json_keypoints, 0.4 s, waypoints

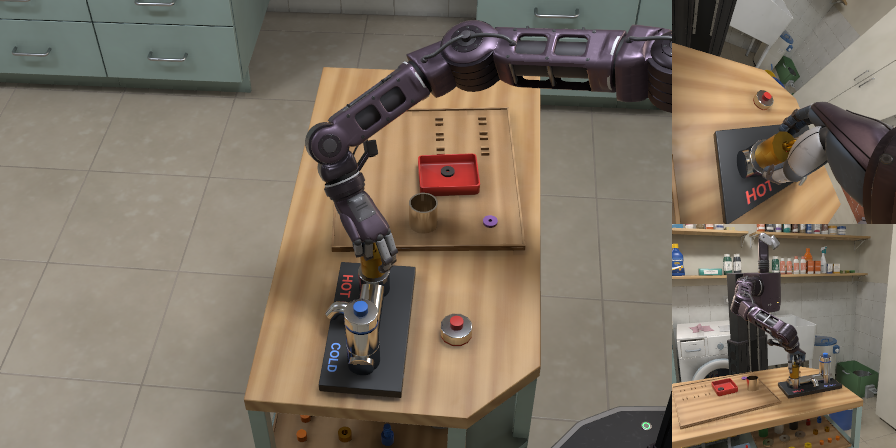R 498 -289 106, 0 0 -100, -24 97 0, 51, tips 13 7 105, 20 71 105, 5 71 106, -8 34 55, -18 34 49. Base. Camera 885 755 1319, -21 -67 -72, -93 35 -6
{"arm": {"points": [498.9, -289.4, 226.1, 506.7, -323.5, 106.0, 489.9, -254.6, 106.3], "thumb": [12.6, 7.4, 104.9], "index": [20.2, 70.7, 105.1], "middle": [4.7, 71.0, 105.6], "ring": [-8.4, 33.9, 55.3], "little": [-18.5, 33.7, 49.1]}, "base": [0.0, 0.0, 0.000]}

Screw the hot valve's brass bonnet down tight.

{"arm": {"points": [499.3, -289.3, 225.9, 507.3, -321.4, 105.8, 491.6, -256.6, 106.0], "thumb": [12.6, 9.9, 104.9], "index": [20.2, 66.7, 105.1], "middle": [5.7, 67.0, 105.6], "ring": [-8.4, 34.0, 54.4], "little": [-17.5, 32.7, 50.1]}, "base": [0.0, 0.1, 0.000]}
